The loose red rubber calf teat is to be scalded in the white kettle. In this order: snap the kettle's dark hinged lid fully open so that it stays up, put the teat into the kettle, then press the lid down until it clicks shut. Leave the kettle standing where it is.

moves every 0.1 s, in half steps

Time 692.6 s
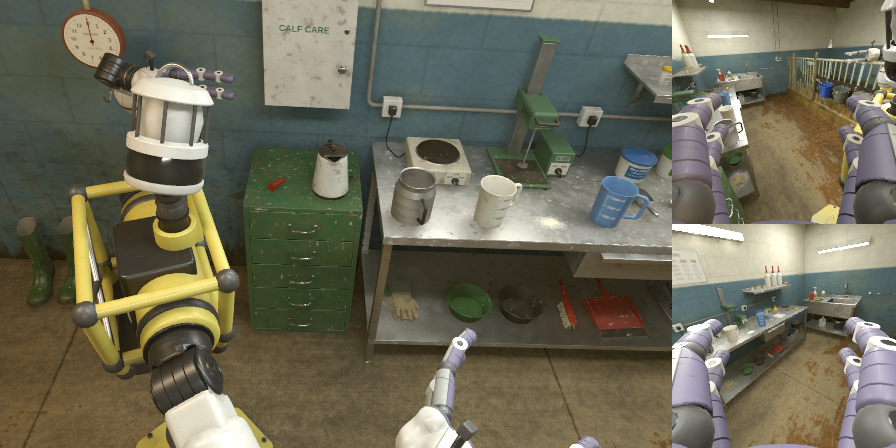C540 R584679369577507564564506423202t529383735i529616735m471616735r471384735e504790314 L417681603591507460459507409202t529617735i529383734m471383734r471617734e367770702

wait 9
Rt500501500i500498500m500498500r500502500
Rt500499498i500497500m500497500r500503500
Rt500521507i500484505m500484505r500516505
Rt500524508i500484505m500484505r500516505
Rt500525507i500484504m500484504r500516504
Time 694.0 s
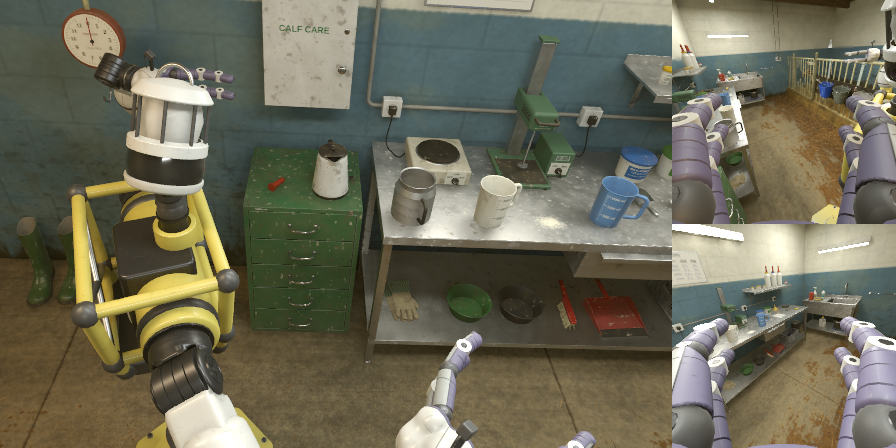C540 R584679369577507564564506423179t529400740i529604738m471604738r471396738e504790314 L417681603591507460459507409202t529617735i529383734m471383734r471617734e367770702

Rt500525505i500484503m500489502r500511502
Rt500525504i500483503m500492501r500508501
Rt500525503i500483503m500492501r500508501
Rt500525501i500483502m500493500r500507500
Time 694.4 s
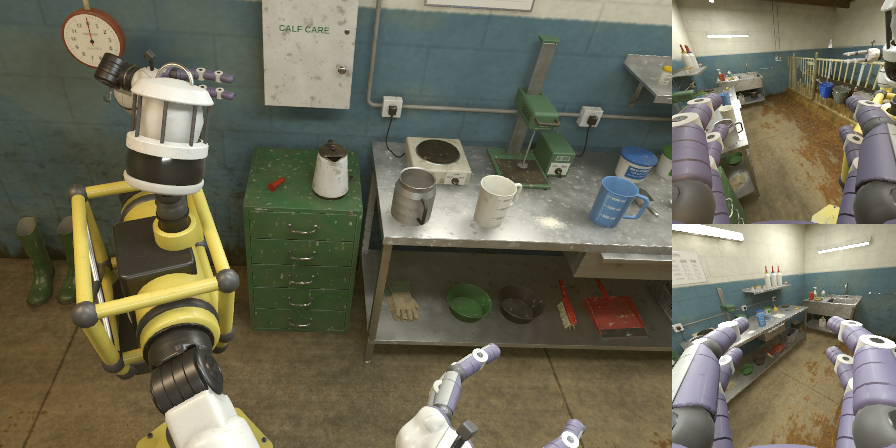C540 R584679369577507564564506423129t529430746i529585742m471592740r471408740e504790314 L417681603591507460459507409202t529617735i529383734m471383734r471617734e367770702

Rt500525500i500483502m500494500r500506500
Rt500525499i500483501m500495500r500505500
Rt500525497i500483501m500495500r500505500
Rt500522496i500483500m500495500r500505500
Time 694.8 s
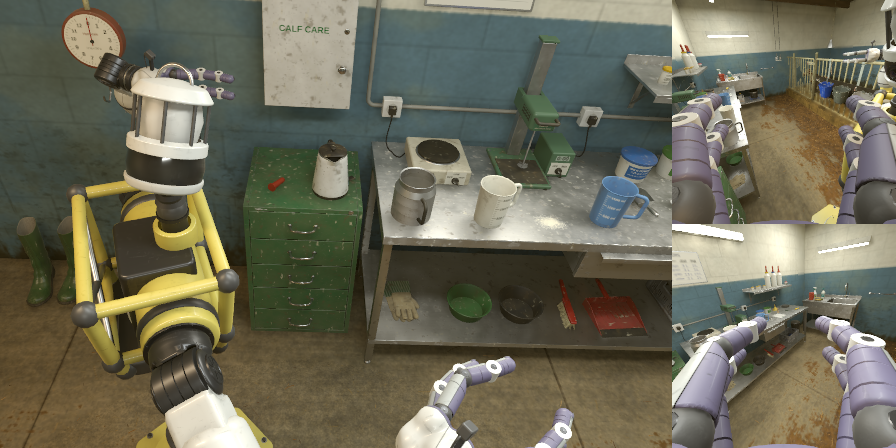C540 R584679369577507564564506423077t529462745i529565744m471585740r471415740e504790314 L417681603591507460459507409202t529617735i529383734m471383734r471617734e367770702

Rt500517495i500484499m500495499r500505499 Lt500503497i500500498
Rt500513494i500484498m500496499r500504499 Lt500494502i500510503
Rt500510494i500484498m500496499r500504499 Lt500476508i500516505
Rt500508495i500484498m500495499r500505499 Lt500476508i500516505
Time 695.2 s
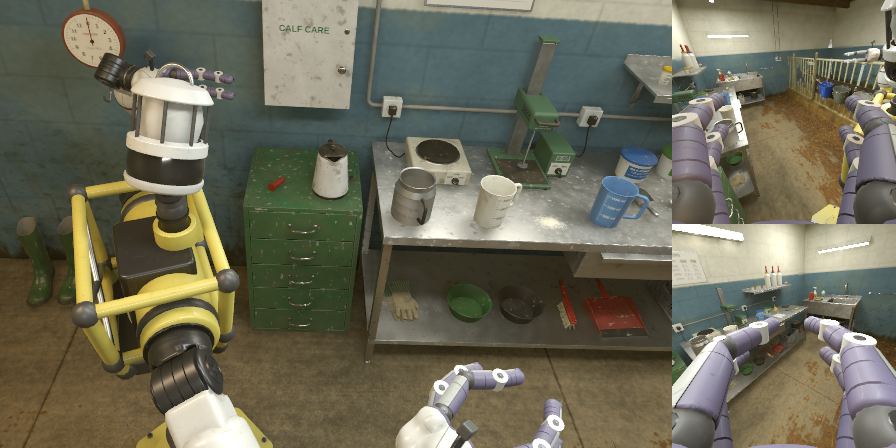C540 R584679369577507564564506423037t529482737i529545742m471579739r471421739e504790314 L417681603591507460459507409194t529610737i529391736m471383734r471617734e367770702

Rt500505497i500484497m500495499r500505499 Lt500475507i500516504
Ri500484497m500495499r500505499 Lt500475505i500516504
Ri500484496m500495499r500505499 Lt500477504i500517503
Ri500485496m500495499r500505499 Lt500484502i500517503
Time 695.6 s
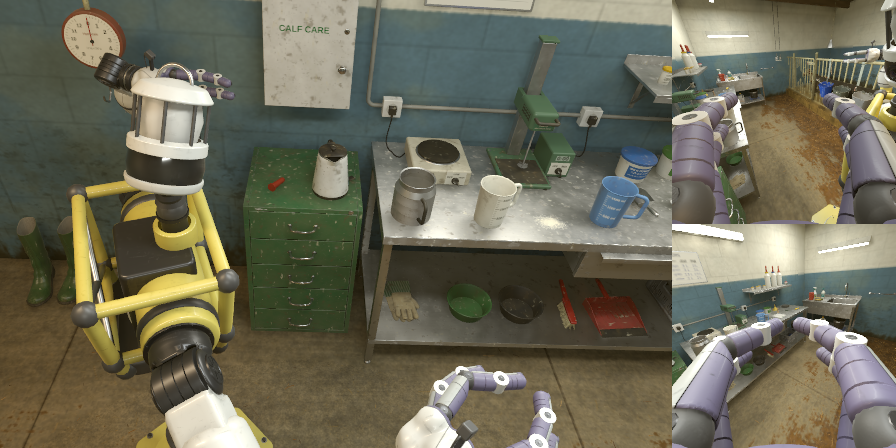C540 R584679369577507564564506423013t529487735i529526739m471573738r471427738e504790314 L417681603591507460459507409140t529576745i529411742m471383734r471617734e367770702

Ri500487496m500495499r500505499 Lt500491500i500517502
Rm500495498r500505498 Lt500494499i500517501
Rm500495498r500505498 Lt500494499i500517501
Rm500495498r500505498 Lt500493499i500517500
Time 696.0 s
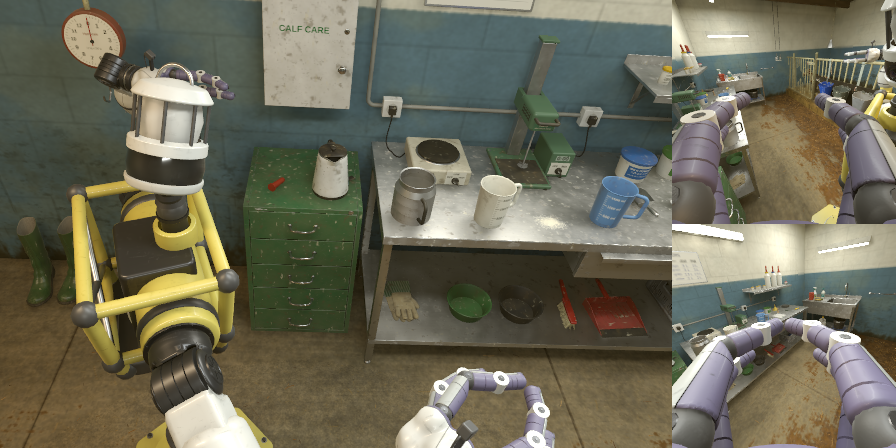C540 R584679369577507564564506423001t529487735i529514735m471567736r471433736e504790314 L417681603591507460459507409112t529566745i529429743m471383734r471617734e367770702

Rm500496499r500504499 Lt500493499i500515500
R500502504m500497499r500503499 L501498503t500493498i500511499
R498508523500494500500 L504494520497496503500t500494498i500507498
R499514546498490499500 L507488538495492506500t500494498i500505498
